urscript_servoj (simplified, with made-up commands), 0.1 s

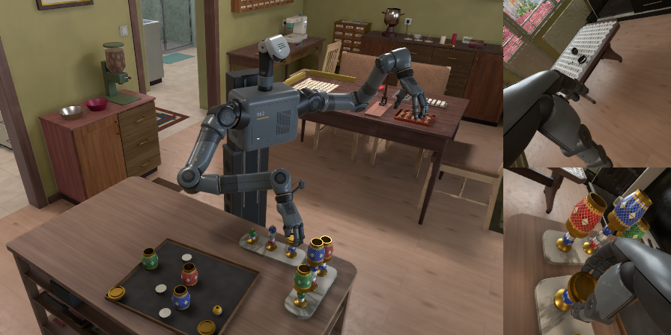R joints 24 48 -45 122 16 -84 70, 538 -159 101, 0 1 -100, 98 -18 -1, 47, tips 16 15 124, 26 78 125, 6 78 125, -13 42 57. L joints 0 77 47 120 86 -103 21, 422 462 445, 0 0 -100, -100 0 0, 96, tips 17 13 122, 29 -106 123, 6 -107 125, -18 -107 121. Torso joints 673. Camera 1442 -857 1020, -76 43 -49, 49 87 2
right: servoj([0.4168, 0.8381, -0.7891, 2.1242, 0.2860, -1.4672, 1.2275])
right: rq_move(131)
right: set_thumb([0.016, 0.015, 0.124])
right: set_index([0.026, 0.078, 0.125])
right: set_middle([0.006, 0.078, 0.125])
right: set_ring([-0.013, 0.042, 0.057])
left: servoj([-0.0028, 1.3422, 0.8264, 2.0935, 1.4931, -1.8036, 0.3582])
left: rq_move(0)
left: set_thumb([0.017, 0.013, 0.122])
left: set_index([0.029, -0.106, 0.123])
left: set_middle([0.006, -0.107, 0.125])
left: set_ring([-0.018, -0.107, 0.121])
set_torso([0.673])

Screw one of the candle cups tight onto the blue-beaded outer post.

right: servoj([0.4815, 0.6851, -0.8335, 2.0314, 0.1747, -1.7747, 1.5464])
right: rq_move(170)
right: set_thumb([0.018, 0.035, 0.120])
right: set_index([0.025, 0.069, 0.123])
right: set_middle([0.006, 0.068, 0.122])
